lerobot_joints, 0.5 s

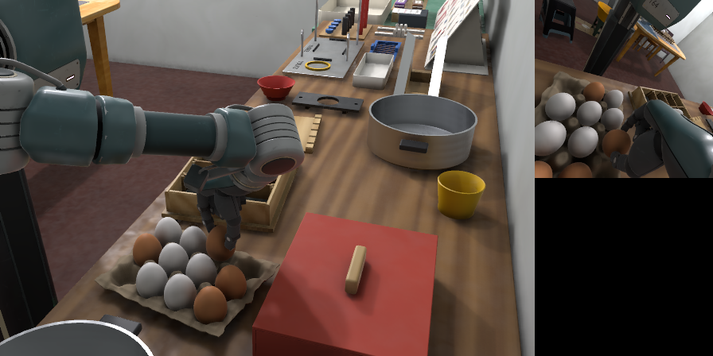R joints 99 39 -112 87 -46 84 71, 473 -119 74, 0 0 -100, -84 55 0, 19, tips 15 24 124, 15 72 125, 7 44 69, -10 40 61, -21 40 55. Torso joints 661. Base. Camera 751 -740 566, -27 82 -50, 95 31 0
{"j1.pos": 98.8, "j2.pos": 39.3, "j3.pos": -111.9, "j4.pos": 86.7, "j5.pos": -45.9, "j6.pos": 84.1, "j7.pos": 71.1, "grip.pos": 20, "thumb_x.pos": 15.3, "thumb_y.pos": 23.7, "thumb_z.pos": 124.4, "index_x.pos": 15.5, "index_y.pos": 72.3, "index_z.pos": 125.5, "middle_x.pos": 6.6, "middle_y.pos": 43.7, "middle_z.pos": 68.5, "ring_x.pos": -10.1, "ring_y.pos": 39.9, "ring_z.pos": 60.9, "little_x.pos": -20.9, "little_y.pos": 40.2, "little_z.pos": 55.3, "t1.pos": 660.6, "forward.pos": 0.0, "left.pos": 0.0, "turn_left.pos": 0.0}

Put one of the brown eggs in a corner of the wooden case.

{"j1.pos": 103.2, "j2.pos": 31.3, "j3.pos": -108.8, "j4.pos": 86.5, "j5.pos": -40.8, "j6.pos": 82.7, "j7.pos": 81.0, "grip.pos": 4, "thumb_x.pos": 17.3, "thumb_y.pos": 46.9, "thumb_z.pos": 117.4, "index_x.pos": 17.8, "index_y.pos": 49.9, "index_z.pos": 119.2, "middle_x.pos": 6.6, "middle_y.pos": 43.7, "middle_z.pos": 63.7, "ring_x.pos": -10.0, "ring_y.pos": 41.5, "ring_z.pos": 56.4, "little_x.pos": -21.4, "little_y.pos": 41.2, "little_z.pos": 51.4, "t1.pos": 662.2, "forward.pos": 0.0, "left.pos": 0.1, "turn_left.pos": 0.0}
